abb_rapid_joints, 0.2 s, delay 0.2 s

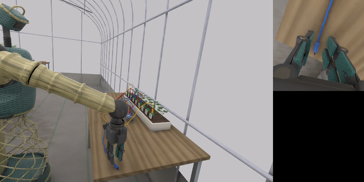R joints 144 67 8 77 -64 -67 69, 658 -812 48, 0 0 -100, 98 21 0, 30. Torso joints 565. Base. Camera 486 -1358 498, 40 89 -23, 92 -39 10
MoveAbsJ [144.2,67.2,8.5,77.5,-64.1,-67.1,69.3], vmax, fine, tool0;
g_MoveTo 30.4;
Set_torso [564.9];
Set_base [0.0,0.0,0.0];

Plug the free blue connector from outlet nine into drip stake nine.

MoveAbsJ [139.6,67.7,10.5,76.8,-64.2,-64.6,67.1], vmax, fine, tool0;
g_MoveTo 20.1;
Set_base [0.1,0.0,0.0];
